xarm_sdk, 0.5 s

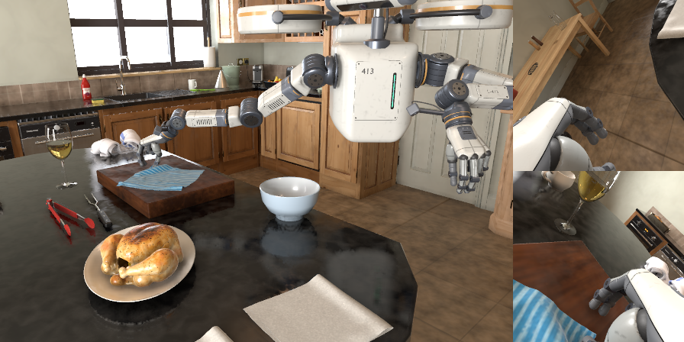R -61 -790 68, -4 -17 -98, -28 -94 17, 33, tips 16 21 122, 24 70 125, 6 70 125, -10 41 64, -21 40 58. L 422 142 171, -3 4 -100, -99 -12 2, 30, tips 15 -24 124, 24 -70 125, 6 -70 125, -10 -40 66, -21 -39 60. Camera 1382 -249 511, -95 -9 -31, -9 100 -2
right.set_servo_cartesian([-60.7, -789.6, 67.9, 170.0, -0.6, -16.5])
right.set_gripper_position(296)
right.move_thumb(15.6, 21.3, 122.3)
right.move_index(24.0, 69.8, 125.5)
right.move_middle(6.3, 69.7, 125.3)
right.move_ring(-9.7, 41.1, 64.5)
right.move_little(-21.3, 39.5, 57.7)
left.set_servo_cartesian([422.3, 142.2, 171.5, 178.8, 2.6, -83.2])
left.set_gripper_position(269)
left.move_thumb(15.2, -24.4, 124.3)
left.move_index(23.6, -69.7, 124.9)
left.move_middle(6.5, -69.8, 125.3)
left.move_ring(-9.6, -40.1, 65.9)
left.move_little(-21.3, -39.0, 59.7)

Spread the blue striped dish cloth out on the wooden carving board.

right.set_servo_cartesian([-61.5, -788.4, 75.5, 170.1, -0.5, -16.6])
right.set_gripper_position(327)
right.move_thumb(14.4, 17.9, 125.2)
right.move_index(24.3, 69.8, 125.6)
right.move_middle(6.2, 69.2, 125.4)
right.move_ring(-9.7, 40.9, 65.9)
right.move_little(-21.5, 39.7, 59.3)
left.set_servo_cartesian([422.3, 141.9, 171.5, 178.8, 2.6, -83.1])
left.move_thumb(15.0, -24.4, 124.3)
left.move_index(23.5, -69.8, 124.8)
left.move_middle(6.4, -70.0, 125.0)
left.move_ring(-9.7, -40.0, 65.9)
left.move_little(-20.8, -39.1, 59.1)
